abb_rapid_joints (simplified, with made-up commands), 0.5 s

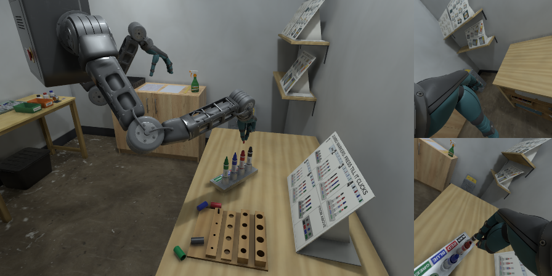R joints 3 36 11 94 55 -67 -31, 529 -449 226, 5 1 -100, 93 37 5, 0, tips 15 41 124, 24 55 125, 6 51 125, -10 41 63. L joints 20 -7 -27 128 -16 -115 18, 454 70 420, 0 0 -100, -100 0 0, 96, tips 15 12 123, 21 -106 124, 4 -106 125, -13 -107 122. Torso joints 569. Camera -189 -1026 669, 59 67 -44, 76 -65 2
T_ROB_R: MoveAbsJ [2.8,36.4,10.8,93.6,54.8,-66.7,-30.5], v10, fine, tool0;
T_ROB_R: g_MoveTo 0.0;
T_ROB_R: Set_thumb [15.2,40.8,124.1];
T_ROB_R: Set_index [24.2,54.7,125.4];
T_ROB_R: Set_middle [6.1,50.7,124.8];
T_ROB_R: Set_ring [-10.1,40.9,62.9];
T_ROB_L: MoveAbsJ [19.7,-7.2,-27.2,128.4,-15.5,-115.1,17.8], v10, fine, tool0;
T_ROB_L: g_MoveTo 96.0;
T_ROB_L: Set_thumb [15.1,12.0,123.1];
T_ROB_L: Set_index [21.1,-105.7,124.2];
T_ROB_L: Set_middle [4.0,-106.2,125.3];
T_ROB_L: Set_ring [-12.5,-106.9,121.5];
Set_torso [568.6];

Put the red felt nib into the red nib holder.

T_ROB_R: MoveAbsJ [7.3,33.6,7.3,86.5,54.7,-64.3,-36.2], v80, fine, tool0;
T_ROB_R: Set_thumb [15.0,43.0,123.4];
T_ROB_R: Set_index [23.6,54.0,124.4];
T_ROB_R: Set_middle [6.0,50.2,124.5];
T_ROB_R: Set_ring [-10.1,40.5,62.9];
T_ROB_L: MoveAbsJ [19.7,-7.2,-27.1,128.4,-15.5,-115.1,17.7], v10, fine, tool0;
